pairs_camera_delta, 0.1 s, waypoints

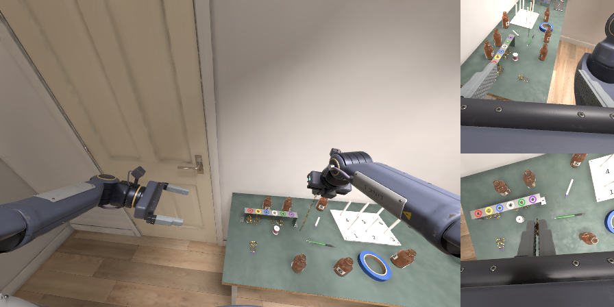R 323 141 573, 12 50 86, 96 15 -22, 4. L -155 167 495, 91 29 28, 10 51 -86, 110. Base. Camera 1608, 0 -82 -57

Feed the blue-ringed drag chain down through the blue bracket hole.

R: position x=+0 y=+1 z=+0 grip=-4 | L: position x=+1 y=+0 z=+0 | base forward=+0 left=+0 turn_left=+0.0
